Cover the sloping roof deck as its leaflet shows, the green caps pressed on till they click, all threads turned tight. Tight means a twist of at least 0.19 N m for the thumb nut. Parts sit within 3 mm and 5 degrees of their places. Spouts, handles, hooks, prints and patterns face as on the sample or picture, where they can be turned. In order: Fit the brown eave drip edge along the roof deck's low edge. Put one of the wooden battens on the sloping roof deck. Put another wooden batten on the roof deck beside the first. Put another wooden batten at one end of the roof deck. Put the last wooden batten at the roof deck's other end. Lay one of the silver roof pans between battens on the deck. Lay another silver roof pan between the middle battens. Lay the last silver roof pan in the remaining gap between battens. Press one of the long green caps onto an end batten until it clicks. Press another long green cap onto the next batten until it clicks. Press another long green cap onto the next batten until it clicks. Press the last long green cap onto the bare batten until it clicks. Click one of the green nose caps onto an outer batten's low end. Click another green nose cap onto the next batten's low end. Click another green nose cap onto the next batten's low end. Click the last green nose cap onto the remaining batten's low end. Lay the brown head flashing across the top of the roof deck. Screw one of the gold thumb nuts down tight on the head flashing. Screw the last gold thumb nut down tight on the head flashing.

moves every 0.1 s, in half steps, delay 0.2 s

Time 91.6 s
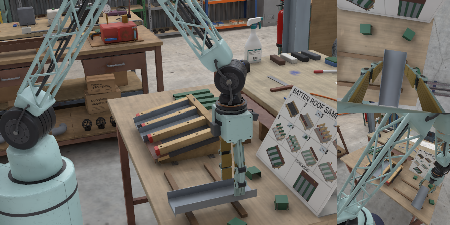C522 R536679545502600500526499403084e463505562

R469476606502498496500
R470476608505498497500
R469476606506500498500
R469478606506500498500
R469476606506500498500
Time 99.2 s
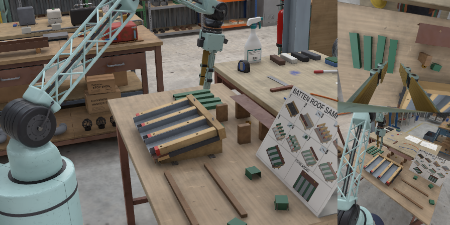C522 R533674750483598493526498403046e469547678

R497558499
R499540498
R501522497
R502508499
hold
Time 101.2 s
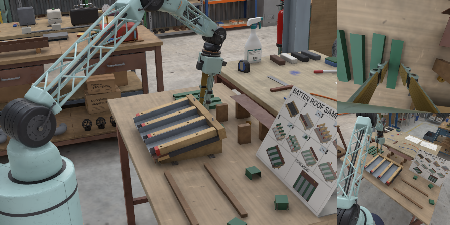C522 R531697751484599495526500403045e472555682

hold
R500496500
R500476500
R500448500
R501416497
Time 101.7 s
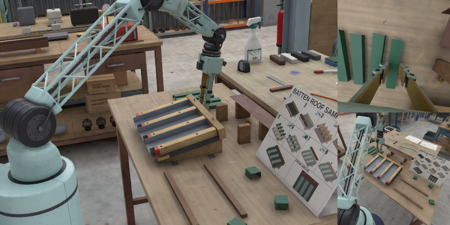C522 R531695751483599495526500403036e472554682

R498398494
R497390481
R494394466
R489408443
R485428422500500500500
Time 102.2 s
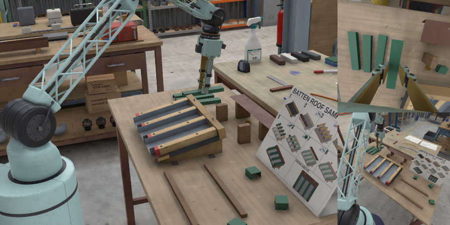C522 R531670747484599496526500403036e466540674

R482454402501500497500
R479474392499500496500
R480492389498500497500
R479502387496500498500
R477506388496500498500
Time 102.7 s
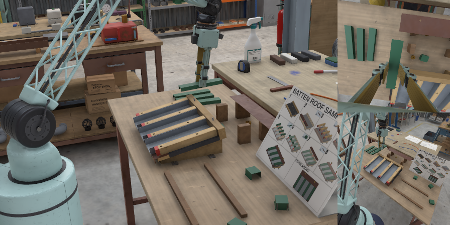C522 R526659722488599499526502403036e457519655

R477506388498500497500
R477506388498500497500
R479506387496500498500
R480506389496500498500
R478506390496498498500
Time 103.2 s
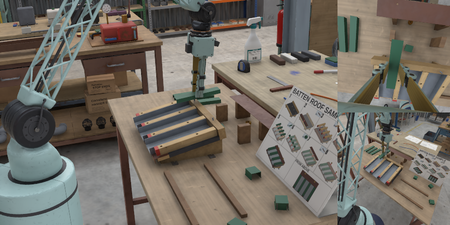C522 R520660695491600500525502403036e451508641

R477506388498500497500
R479506387497500495500
R479506387
R478506390496500498500
R478508390498500497500
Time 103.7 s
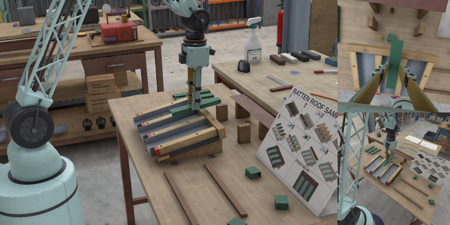C522 R514662663496600500526502403036e442496622

R477508388498500497500
R481506391497500495500
R483506397
R486512416496500498500
R491522439
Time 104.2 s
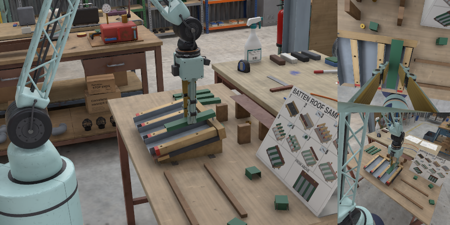C522 R508664634500600502526502403036e436490606

R497526466494500499500
R503524486
R504514499
hold
hold
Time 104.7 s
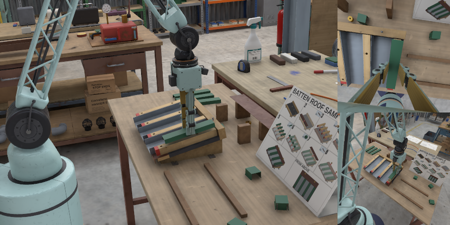C522 R507669625500600500526500403036e438491604

hold
R503508501
R504516502
R506522501
R506520501
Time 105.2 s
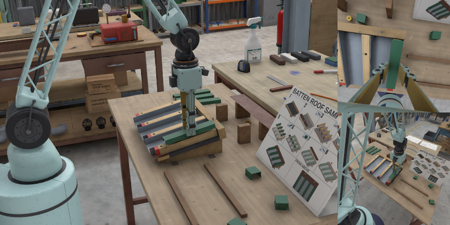C522 R508671625500600500526500403036e440492605

R506520501
R503520501
R503520501
R503518501
R504524502
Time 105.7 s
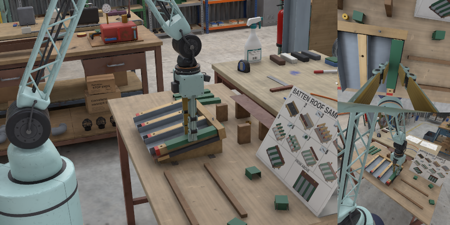C522 R509676626500600500526500403036e444494606

R506530501
R506532501
R506534501
hold
R506532501
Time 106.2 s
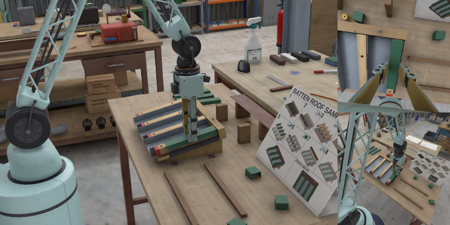C522 R509677626501600500526500403037e445494606

R504522502
R503512501
R500502500
R500494500
R497490499
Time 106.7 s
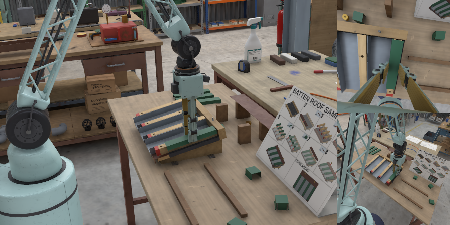C522 R509677626501600500526500403036e445494606

R497488499
hold
hold
hold
hold
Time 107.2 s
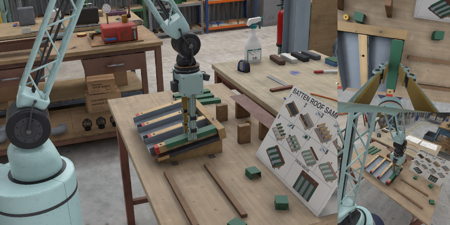C522 R508675626500600500526500403036e443494606

R500502500
R503506501
R503508501
R500506500500500500515
hold
hold
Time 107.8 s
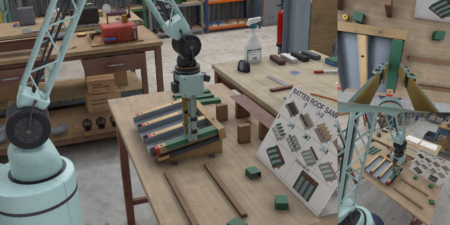C522 R509676626500600500526500403036e445494606

hold
R500496500
R500478500
R501454502
R502426511
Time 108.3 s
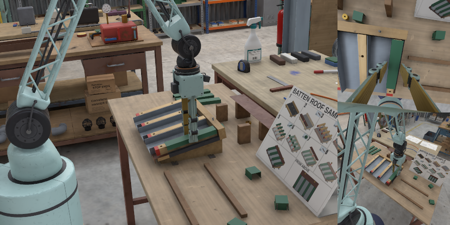C522 R509676626500600500526500403052e443493606

R505416526501500502494
R507430555499502503500
R516456583499502506500
R518486601
R518504605501500504500
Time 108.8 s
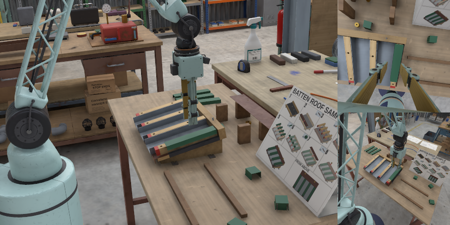C522 R510658633500600500525500403046e433489607

R519512609501502504500
R519512609501502504500
R517512611502502503500
R516512609504500502500
R516514609505500504500
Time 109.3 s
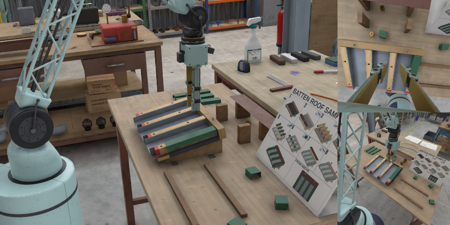C522 R515658661496600497524498403046e441496623

R519514609503502505500
R519514609
R517514611502502503500
R516512609
R519514609504500502500
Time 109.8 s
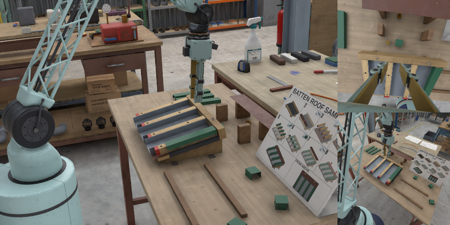C522 R519661689492600496523498403046e450506640

R518512608504502502500
R519514609504502502500
R518514608504502502500
R518512608502502503500
R519514609
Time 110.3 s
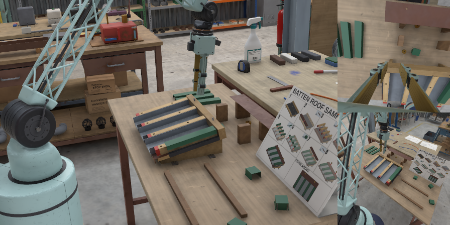C522 R524663718489599496522498402046e457520657

R517514611504500502500
R518514608504500502500
R519516609504502502500
R518524608503502505500
R514534603503502505500
